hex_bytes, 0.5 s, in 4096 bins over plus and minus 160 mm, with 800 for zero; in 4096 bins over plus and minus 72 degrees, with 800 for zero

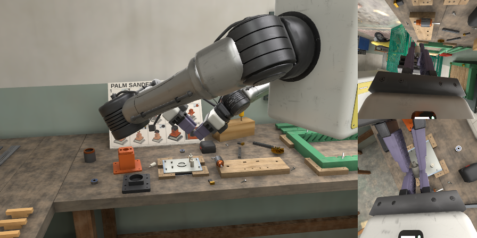R 63 411 1040, -69 71 13, 20 1 98, 13. L 31 389 1047, 69 71 -14, 20 0 98, 17. Base. Camera 564, -1 32 95, 100 2 0

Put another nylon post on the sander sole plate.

800800800800800800FED80D7FE80E8047F37FAFFF800800800
